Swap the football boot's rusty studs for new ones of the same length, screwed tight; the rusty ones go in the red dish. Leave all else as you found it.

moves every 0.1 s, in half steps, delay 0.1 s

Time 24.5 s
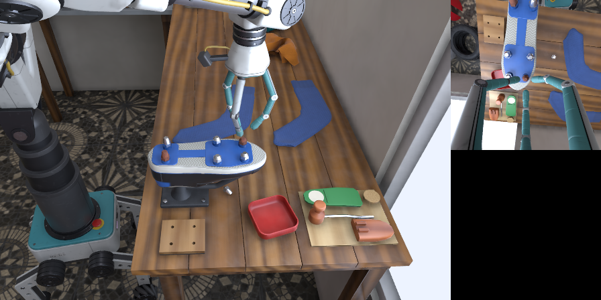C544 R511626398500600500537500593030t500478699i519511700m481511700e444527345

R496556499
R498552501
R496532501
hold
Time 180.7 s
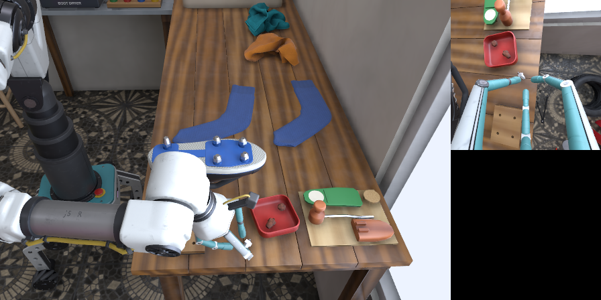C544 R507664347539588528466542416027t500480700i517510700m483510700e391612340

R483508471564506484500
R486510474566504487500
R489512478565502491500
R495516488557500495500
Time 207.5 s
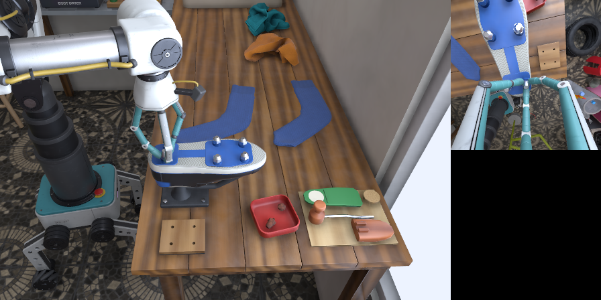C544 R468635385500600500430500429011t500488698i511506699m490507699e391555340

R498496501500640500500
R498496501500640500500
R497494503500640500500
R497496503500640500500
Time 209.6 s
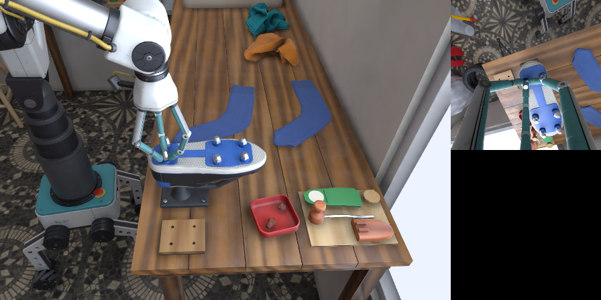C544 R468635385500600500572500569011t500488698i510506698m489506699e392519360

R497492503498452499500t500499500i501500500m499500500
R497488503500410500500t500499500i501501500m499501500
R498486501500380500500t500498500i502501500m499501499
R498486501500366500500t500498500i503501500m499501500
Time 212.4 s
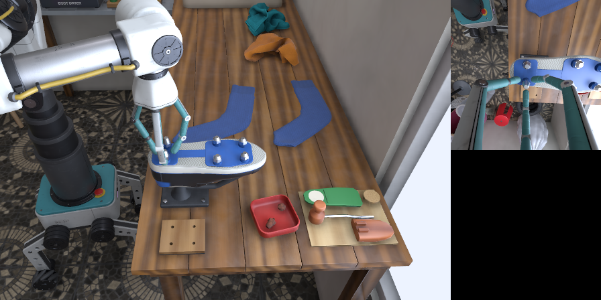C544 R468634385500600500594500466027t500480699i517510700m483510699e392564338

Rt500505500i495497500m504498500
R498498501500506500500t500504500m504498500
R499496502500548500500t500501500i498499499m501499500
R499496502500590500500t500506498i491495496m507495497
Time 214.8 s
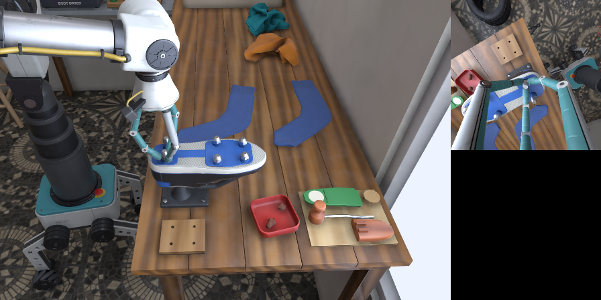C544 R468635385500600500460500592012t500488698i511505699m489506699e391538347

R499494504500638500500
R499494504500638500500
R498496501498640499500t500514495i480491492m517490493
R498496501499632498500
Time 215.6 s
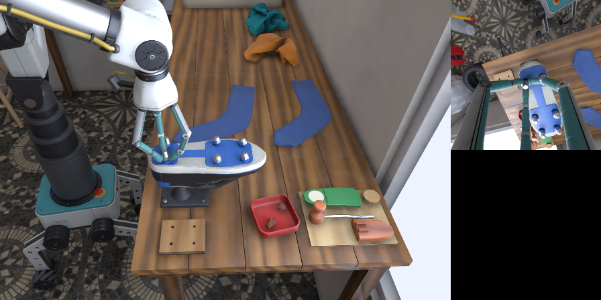C544 R468635385500600500572500569012t500488698i510505699m489506699e392522357

hold
R499496502500500500500
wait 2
Rt500506498i491496497m508496497
R498494501500490500500t500501500i499500500m500500501
R498492501500452500500t500499500i501501500m499501500
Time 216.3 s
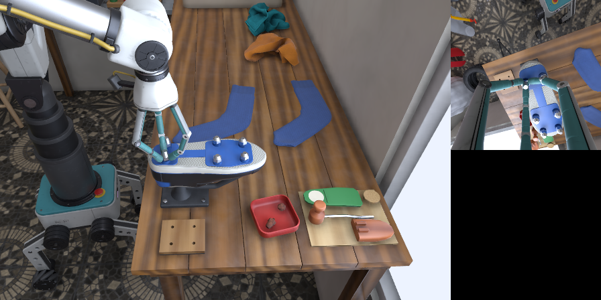C544 R468635385500600500573500569012t500487699i511505699m489506699e392522357

R498488501500410500500t500499500i501501500m499501500
R498486501500380500500t500498499i501501499m499501499
R498488501500368500500t500497500i502501500m497501500
R497492503498362499500t500494500i506504500m495503500
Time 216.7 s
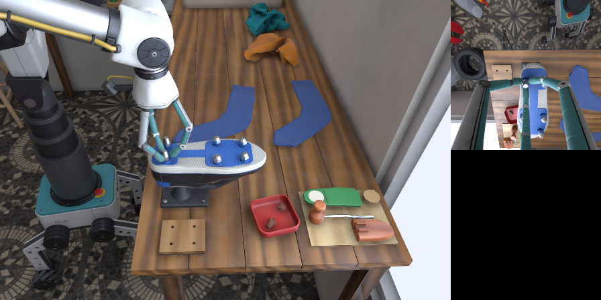C544 R468633385500600500530500595017t500485698i513507699m487508699e390530351

R499494504498362499500t500495501m495503501
R498496501498362499500
R498498501500362500500i502501500
R498498501500360500500t500499500
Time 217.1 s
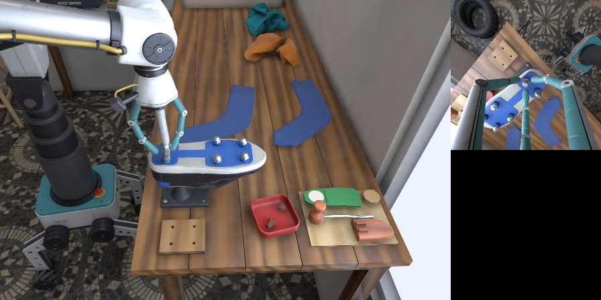C544 R468633385500600500451500587029t500479699i518510699m482511700e390540346

R498498501500360500500
R498498501498360499500
R497498503498362499500
R497496503498362499500
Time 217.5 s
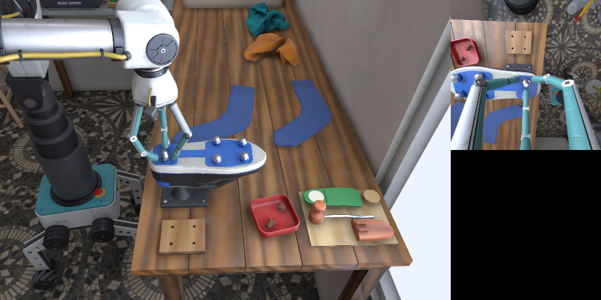C544 R468633385500600500406500534030t500478699i519511699m482511700e390547343

R499496504500362500500
R499496502500360500500
R499498502500360500500
R498498501500360500500
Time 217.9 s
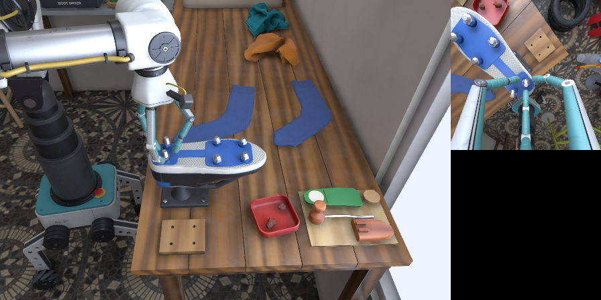C544 R468633385500600500411500455030t500478699i519511699m482511700e391554340

R497498503500360500500
R498496501498362499500
R497496503498362499500
R497496503500362500500
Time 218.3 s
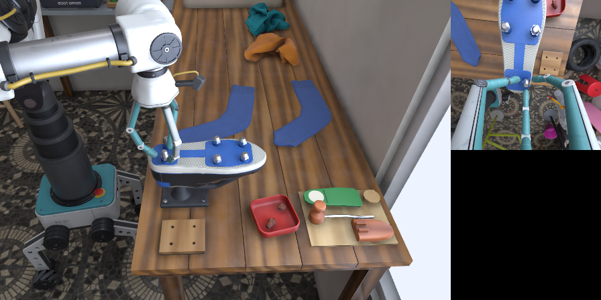C544 R468633385500600500471500404030t500478699i519511699m482511700e392559339

R499498504500360500500
R499502502500360500500
R499506502500360500500
R498508501500360500500
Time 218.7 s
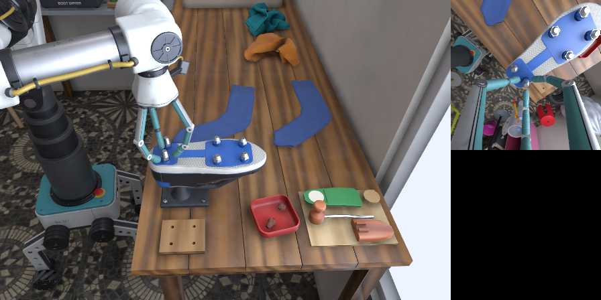C544 R468633385500600500550500413030t500478699i519511699m482511700e392563338

R498508501500368500500t500502500i498499500m503498500
R498504501500408500500t500504500i493496500m505497500
Rt500504500i496498500
Rt500504500i496498500m505497500
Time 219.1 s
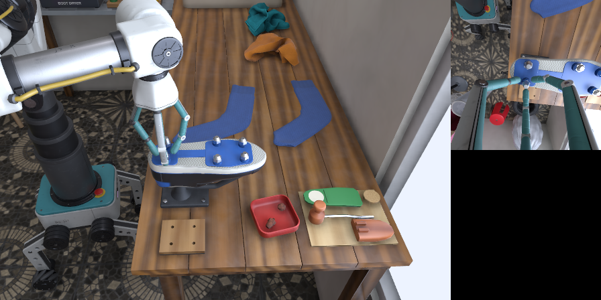C544 R468635385500600500595500470025t500480699i517509699m484509700e392565338

R499498504498506499500t500504500i497498500
R499498504498546499500t500504500
R497498503500590500500t500502499i497498499m504498498
R497498503500622500500t500507497i490495496m512493495
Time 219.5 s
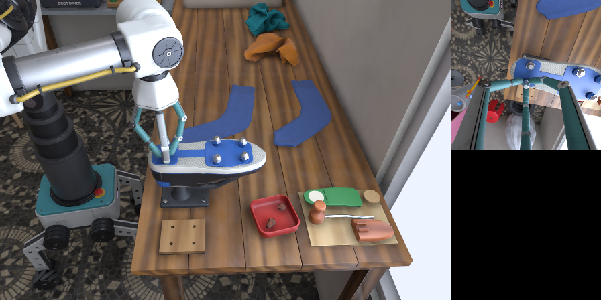C544 R468635385500600500595500469016t500485699i512507699m488507700e393565338

R498496501500634500500t500512496i483491493m518488492
R499496504500638500500t500511496i482491492
R499496504501638498500t500512495i480490491m519487491
R497496503501640498500t500510496i483492493m516488492e495488503
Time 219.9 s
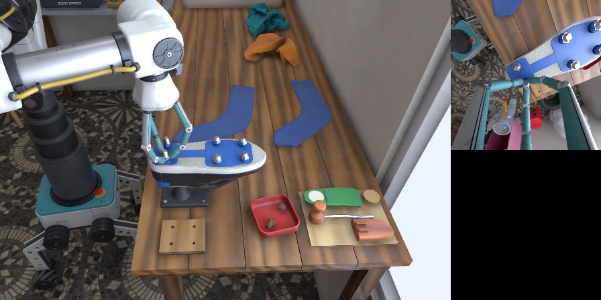C544 R468635385500600500550500413012t500487698i512506699m490507699e393563338

R497496503500640500500t500511496i482492493m518488492
R499496504500640500500t500513495i480490491m520487490
R499494504500638500500t500511496i482492492m517488492
R497494503500638500500t500513496i479491492m520486491
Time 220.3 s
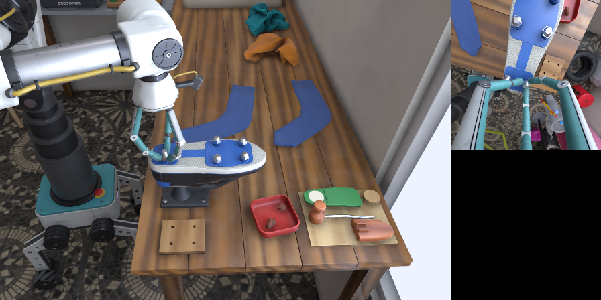C544 R468635385500600500461500408012t500488698i511506698m490507699e392560339

R497494503500640500500t500510497i483493493m516488493
R497496503500640500500
R499496504498640499500m516489493
R499494504498638499500
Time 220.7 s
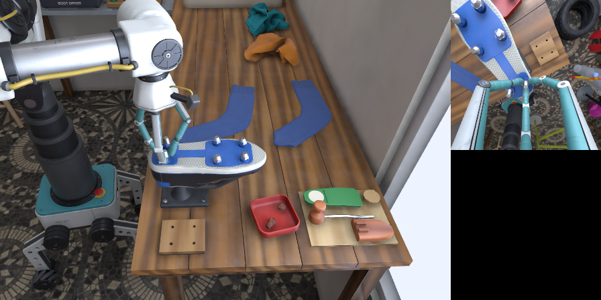C544 R468635385500600500411500455012t500487698i511506698m490506699e392556339

R499494504499638498500
R498496501501640498500
R498496501501640498500e493452517
R498494501500640500500
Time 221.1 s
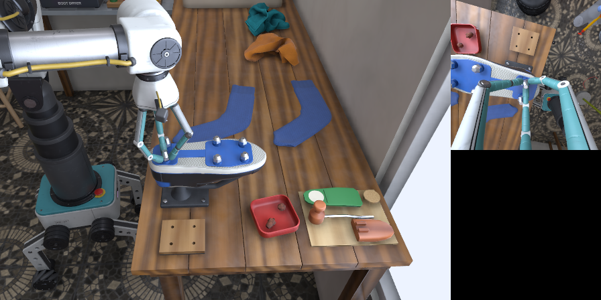C544 R468635385500600500406500534012t500487698i511506698m490506699e391550341

R499494502500640500500
R499494502500640500500
R498496501500640500500
R498494501500638500500
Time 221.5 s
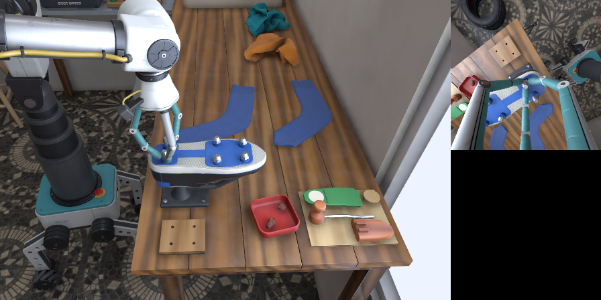C544 R468635385500600500461500592012t500487698i511506698m489506699e391541345

R498494501500638500500
R498494501501638498500
R498494501501632498500
R498494501500594500500
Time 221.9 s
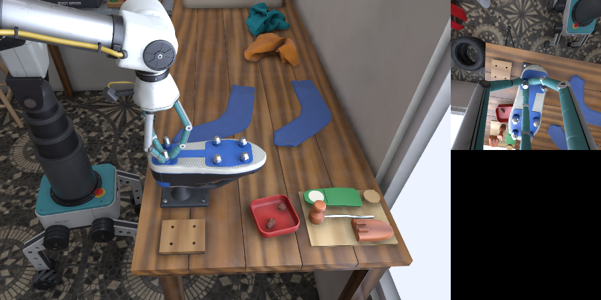C544 R468635385500600500549500587012t500487698i511506698m489506699e391528352

R498494501500552500500
hold
hold
hold
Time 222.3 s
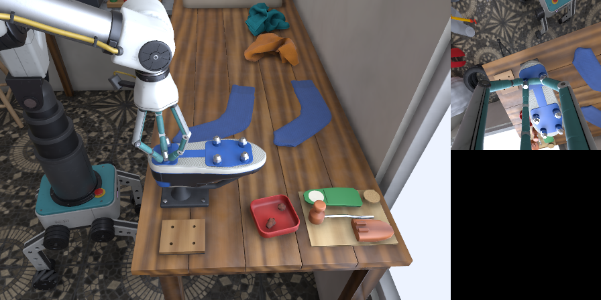C544 R468635385500600500574500568012t500487698i511506698m489506699e392525355

hold
Ri484492494m517490493
hold
R496492501
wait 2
R497492503500498500500t500507498i488493495m513492495
R497492503500490500500t500502499i496498498m505497498
R498490501500452500500t500499500i501500500m499500500
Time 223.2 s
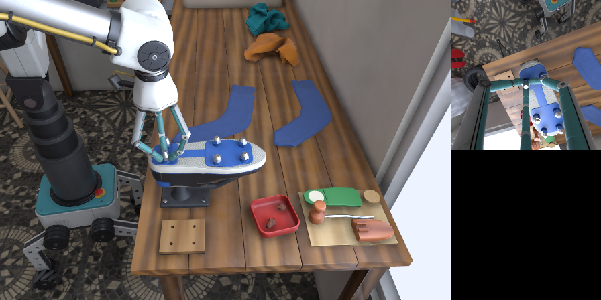C544 R468635385500600500574500568012t500487698i511506699m489506699e391525355

R498486501500410500500t500499500i501501500m499501500
R496486501500380500500t500498500i502501500m499501500
R498488501500366500500t500497500i503501500m498501500
R498492501498362499500t500494500i506503500m495503499
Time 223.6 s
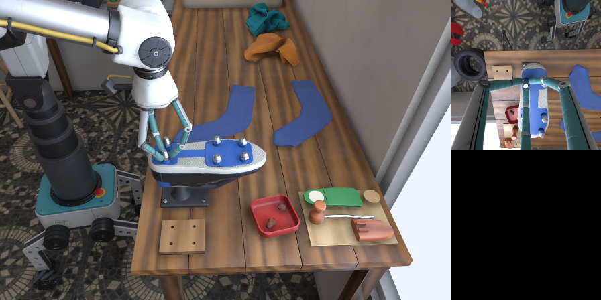C544 R468633385500600500531500595017t500485698i513507699m487507700e390533349

R497494503498362499500t500495501m494503500
R497496503498362499500m496503500
R498498501500362500500t500498501
R499498502500360500500
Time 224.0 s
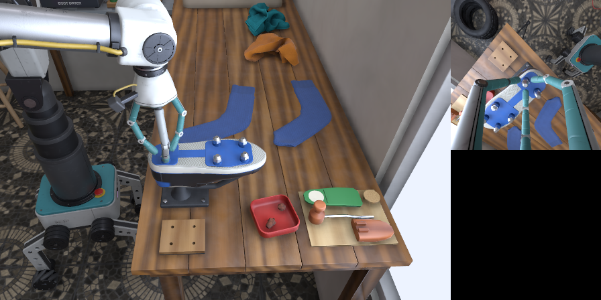C544 R468633385500600500452500588029t500479699i518510699m482511699e390542344

R498498501500360500500i501501500
R499498502498360499500
R497498503498362499500
R497498503498362499500
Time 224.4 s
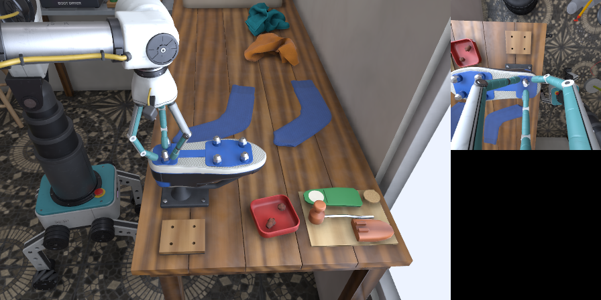C544 R468633385500600500406500535030t500479699i519511699m482511699e390549342

R497496503500362500500
R498496501500360500500
R499496502500360500500
R499498502500360500500
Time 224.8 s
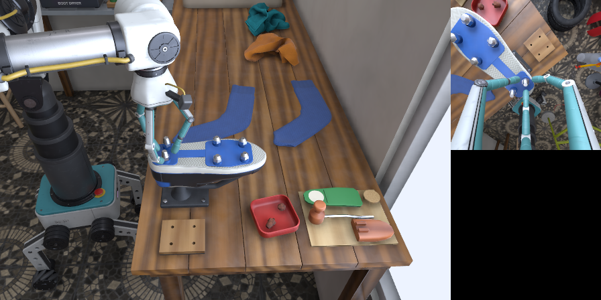C544 R468633385500600500410500456030t500479699i519511699m482511699e391555340

R499498502500362500500
R497498503500362500500
R497496503498362499500
R497496503498360499500
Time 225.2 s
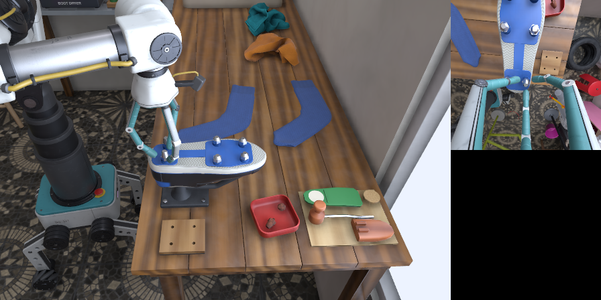C544 R468633385500600500480500402030t500479699i519511699m482511699e392561338

R498498501500360500500
R499502502500360500500
R499504502500360500500
R497508503500362500500
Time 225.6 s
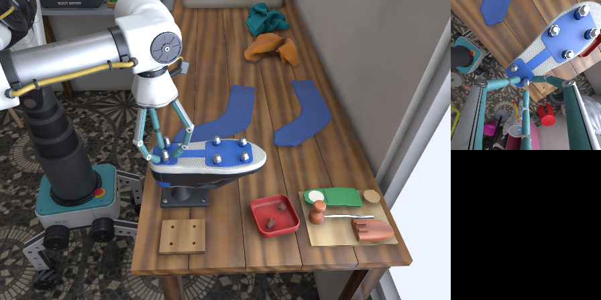C544 R468633385500600500549500413030t500479699i519511699m482511699e392563338

R497508503500368500500
R498504501500406500500
hold
R499498502500482500500
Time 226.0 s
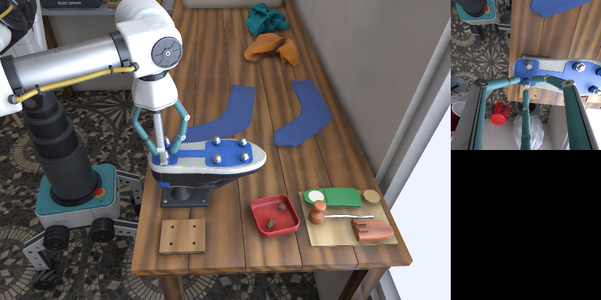C544 R468635385500600500595500469030t500479699i519511699m482511699e392565337

hold
hold
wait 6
R499498504
hold
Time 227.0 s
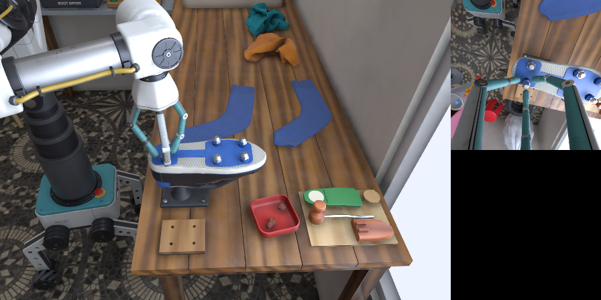C544 R468635385500600500597500477030t500479699i519511699m482511699e392565337

hold
R498498501
hold
hold
hold
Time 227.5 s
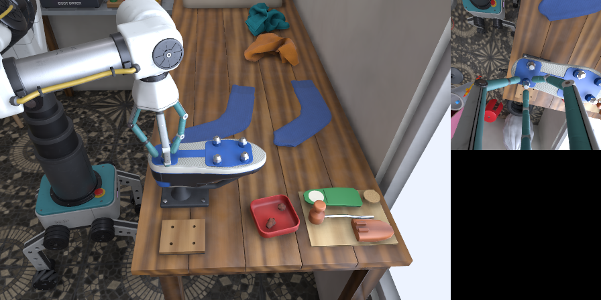C544 R468635385500600500597500477030t500479699i519511699m482511699e392565337

R499498504498498499500
Rt500502500i499499500m502498500
Rt500505500i494496500m504497500
R498496501500500500500i492495500
R498496501500502500500t500505500i497498500m504498500
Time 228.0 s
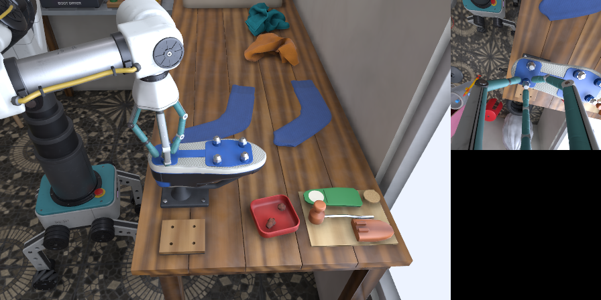C544 R468635385500600500597500478026t500481699i517510699m483509699e393566337

R498496501500510500500t500504500i497498500m504498500
R499498502500548500500t500505499i494497498m507496498
R499498504500590500500t500512496i483491494m516491494
R497498503500622500500t500519492i475486488m525486488
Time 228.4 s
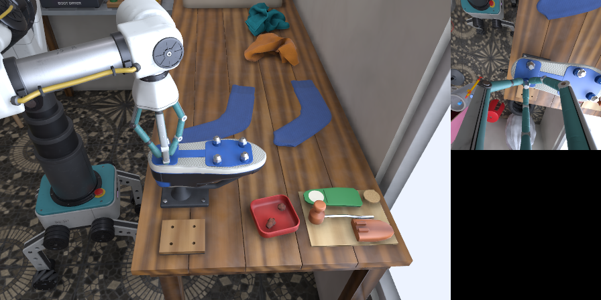C544 R468635385500600500595500469015t500487699i512506699m488507699e393566337

R497496503500636500500t500520492i473486488m526485488e494490500
R498496501501640498500
R499496502501640498500m524484488
R498496501500640500500
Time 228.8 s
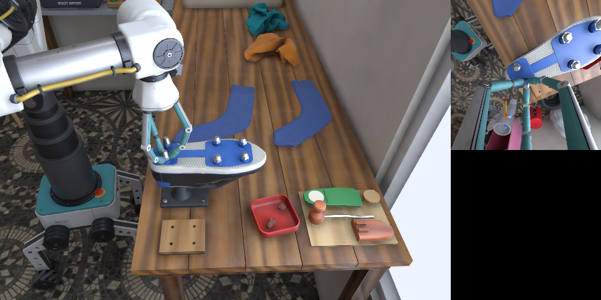C544 R468635385500600500540500408011t500489698i511505699m490507699e392563338

R498496501500640500500
R498496501500642500500
R498496501500642500500
R498496501500640500500e497484503
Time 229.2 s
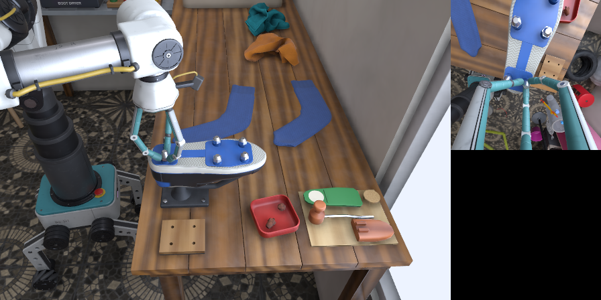C544 R468635385500600500470500405011t500488698i511505699m490506699e392561338

R498496501500640500500
R497496503500640500500
R497496503500642500500
R497496503500642500500
